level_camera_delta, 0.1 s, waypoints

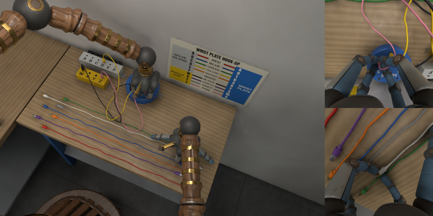R 147 1242 414, 0 100 0, 39 -1 92, 17, tips 0 -16 163, 146 0 157, 0 21 161, -143 0 161. L -27 1161 675, -1 100 2, -93 0 -37, 7, tips 0 14 179, 14 -1 178, 0 -13 179, -14 1 179. Base. Camera 1243, 4 89 45, 100 -5 0

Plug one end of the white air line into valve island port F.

R500502500500500501495t500506500i500500500m500501502r497500497 L500513500500500500493t500484490i478500486m500523485r524500484 B500500500
